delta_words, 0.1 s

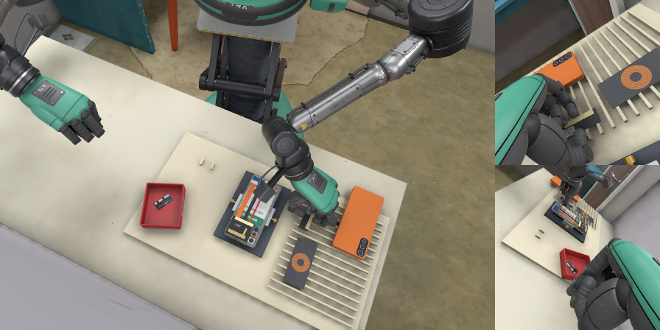R -281 591 356, 18 98 -9, 88 -20 -43, 0, tips 21 44 80, 18 47 124, 6 44 74, -10 40 67, -23 39 60. L 141 712 221, -6 99 -15, -90 1 44, 7, tips 18 -30 106, 18 -62 108, 6 -44 75, -9 -40 66, -21 -39 60. Base. Camera 720, 2 90 44, 100 -2 0

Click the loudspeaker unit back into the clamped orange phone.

R right 0t500500500i500501501m500500500r500500500l500500500 L down 1 tipaway 0 close 2t499499499i500504498m500500498r500500498l500500500
